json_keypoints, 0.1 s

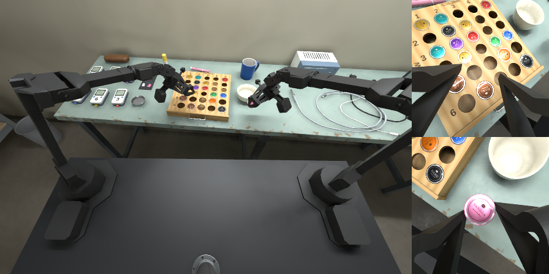R 407 -206 947, 26 24 -93, 69 -73 0, 44. L 475 88 964, 38 -48 -79, -78 -63 1, 58. Camera -137 1 1493, 55 1 -84, 1 -100 0
{"right": {"points": [375.8, -235.9, 1059.3, 385.2, -183.4, 947.2, 428.8, -229.6, 947.2]}, "left": {"points": [429.5, 146.1, 1059.2, 444.5, 64.1, 964.6, 505.0, 112.8, 963.8]}}

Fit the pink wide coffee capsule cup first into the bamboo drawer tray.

{"right": {"points": [383.4, -192.9, 1057.0, 390.0, -142.0, 944.6, 433.6, -181.9, 944.6]}, "left": {"points": [412.9, 184.2, 1073.5, 428.0, 101.9, 977.9, 491.0, 156.7, 977.1]}}
